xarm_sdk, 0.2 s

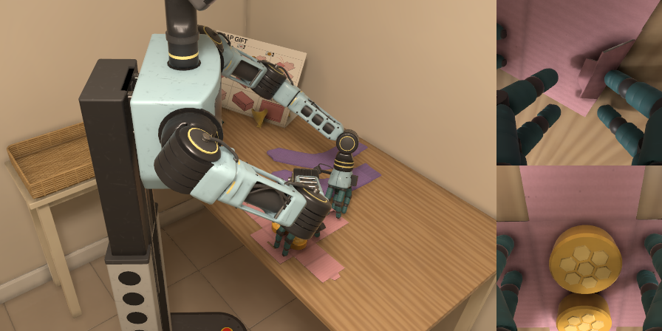R 346 72 14, 0 1 -100, -82 -58 0, 110, tips 19 -63 131, 19 63 131, -19 63 131, -19 -63 131. L 479 180 28, -10 -37 -93, 53 77 -36, 39, tips 18 29 131, 19 -26 132, -19 -25 131, -19 25 131. Base. Camera 140 -907 1032, 4 79 -61, 100 -4 3
right.set_servo_cartesian([346.3, 72.0, 13.6, -180.0, 0.3, -54.8])
right.set_gripper_position(840)
right.move_thumb(18.7, -63.2, 131.0)
right.move_index(18.6, 63.3, 131.0)
right.move_middle(-18.6, 63.2, 131.0)
right.move_ring(-18.6, -63.4, 131.2)
left.set_servo_cartesian([478.6, 180.0, 27.8, -158.7, 6.7, 148.0])
left.set_gripper_position(294)
left.move_thumb(17.7, 29.1, 131.4)
left.move_index(18.6, -25.7, 131.5)
left.move_middle(-18.6, -25.3, 131.3)
left.move_ring(-18.6, 25.3, 130.8)
base.move(0.0, 0.0, 0.0)

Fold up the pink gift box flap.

right.set_servo_cartesian([346.1, 70.7, 5.9, -179.9, 0.3, -55.1])
right.set_gripper_position(725)
right.move_thumb(18.5, -61.5, 132.1)
right.move_index(18.6, 60.7, 131.9)
right.move_middle(-18.6, 56.7, 132.6)
right.move_ring(-18.6, -59.8, 132.4)
left.set_servo_cartesian([475.2, 176.9, 25.1, -157.8, 6.5, 148.4])
left.set_gripper_position(178)
left.move_thumb(18.7, 20.1, 130.4)
left.move_index(18.6, -25.8, 131.5)
left.move_middle(-18.6, -25.8, 131.2)
left.move_ring(-18.6, 25.0, 131.7)
base.move(-0.1, -0.1, 0.0)
